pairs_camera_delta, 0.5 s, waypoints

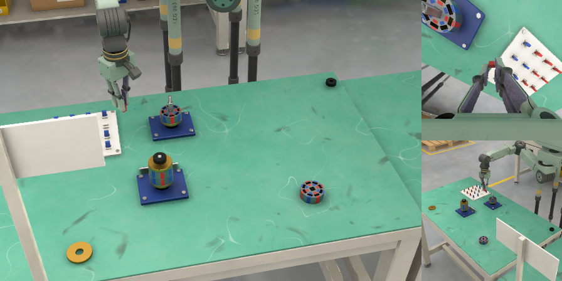R -243 -108 1610, 0 75 66, -70 48 -54, 12. Base. Camera 1088, 0 -75 -67

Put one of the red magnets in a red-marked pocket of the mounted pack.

position x=+65 y=-19 z=-21 rotation rx=-0.1 ry=-26.5 rz=-23.7 grip=-5 | base forward=+0 left=+0 turn_left=+0.0
